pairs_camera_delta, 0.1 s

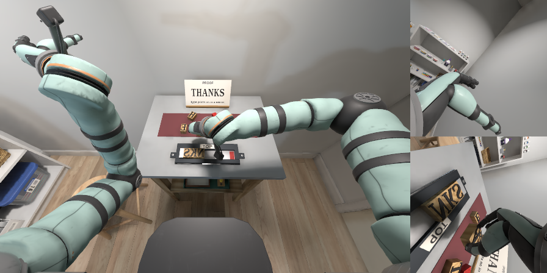R -14 -21 531, 22 3 98, -96 -19 22, 22, tips 13 16 104, 14 63 106, 6 37 53. L -334 -211 299, -21 -80 57, 98 -17 12, 81, tips 13 10 103, 18 -89 104, 3 -89 105. Base. Head 0 45. Camera 500, 0 -56 -83

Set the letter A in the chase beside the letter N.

R: position x=+6 y=+9 z=-4 rotation rx=-0.1 ry=-8.8 rz=-14.0 grip=-15 thumb thumb_x=+3 thumb_y=+19 thumb_z=-4 index index_x=+2 index_y=-18 index_z=-4 middle middle_x=+0 middle_y=+0 middle_z=+0 | L: position x=+0 y=+0 z=+0 rotation rx=+0.0 ry=-0.1 rz=+0.0 | base forward=+0 left=+0 turn_left=+0.0 | head pan=+0.1 tilt=+0.0
